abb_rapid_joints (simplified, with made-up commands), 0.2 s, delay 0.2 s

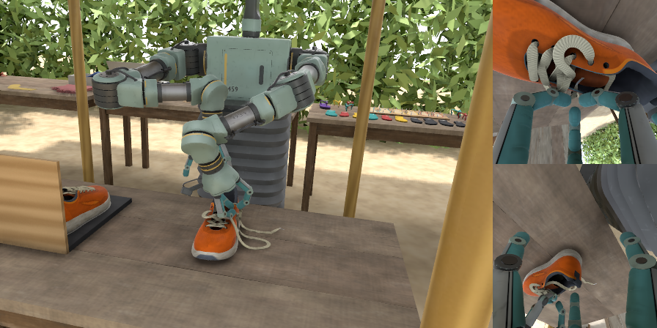R joints 79 25 -92 134 109 -110 37, 330 -58 127, 6 6 -100, -32 95 4, 142, tips 0 -82 147, 71 41 147, -71 41 147. L joints 85 -4 -114 56 144 -118 144, 489 35 80, -32 35 -88, -70 -71 -3, 14, tips 0 15 132, 13 -7 132, -13 -8 133. Torso joints 394. Base. Camera 1448 172 535, -94 -11 -32, -13 99 5
T_ROB_R: MoveAbsJ [78.6,24.7,-92.4,134.5,108.8,-109.9,36.7], v10, fine, tool0;
T_ROB_R: g_MoveTo 142.1;
T_ROB_R: Set_thumb [0.0,-82.4,146.9];
T_ROB_R: Set_index [71.2,41.1,146.8];
T_ROB_R: Set_middle [-70.9,40.6,146.7];
T_ROB_L: MoveAbsJ [85.5,-4.1,-113.6,56.1,144.5,-117.6,143.9], v10, fine, tool0;
T_ROB_L: g_MoveTo 13.9;
T_ROB_L: Set_thumb [0.0,15.2,131.8];
T_ROB_L: Set_index [12.8,-7.3,132.2];
T_ROB_L: Set_middle [-12.9,-7.5,132.5];
Set_torso [393.6];
Set_base [0.0,0.0,0.0];

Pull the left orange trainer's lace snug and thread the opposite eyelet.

T_ROB_R: Set_thumb [0.0,-82.8,147.0];
T_ROB_R: Set_index [71.1,41.0,146.9];
T_ROB_R: Set_middle [-71.3,41.4,146.7];
T_ROB_L: MoveAbsJ [86.8,-4.0,-113.5,55.9,146.0,-118.8,143.9], v50, fine, tool0;
T_ROB_L: g_MoveTo 16.0;
T_ROB_L: Set_thumb [0.0,16.3,132.2];
T_ROB_L: Set_index [13.2,-7.3,131.8];
T_ROB_L: Set_middle [-12.9,-7.3,132.1];
